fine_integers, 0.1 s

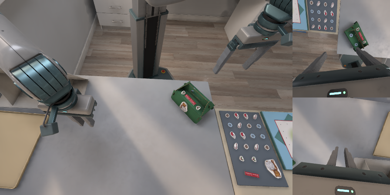R 494 -546 164, 0 -1 -100, -49 -87 1, 26. L 539 44 243, 0 0 -100, -23 -97 0, 124. Base. Camera 726 -437 644, -43 24 -87, 42 91 4
49423,-54589,16427,30324,-7960,59,2562,53950,4401,24270,-31176,3614,-17,12384,0,0,0

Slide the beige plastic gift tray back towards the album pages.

50264,-49443,17887,30388,-7962,-39,2562,53942,4410,24266,-31175,3635,-43,12384,4,-11,2
